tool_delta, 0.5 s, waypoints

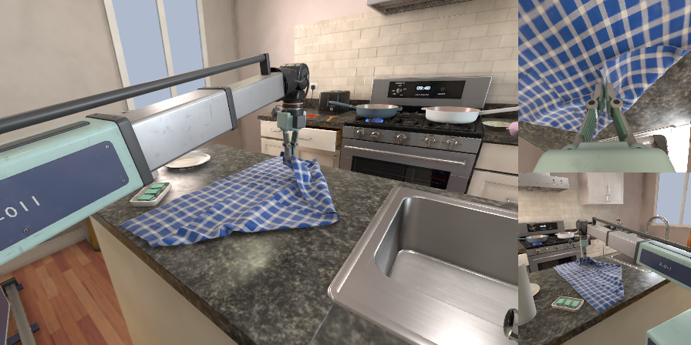R 90 230 725, -3 100 0, 87 2 49, 3. Base. Camera 1232, -1 37 93, 100 3 0

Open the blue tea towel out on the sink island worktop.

R448575436512509544502 B500500500
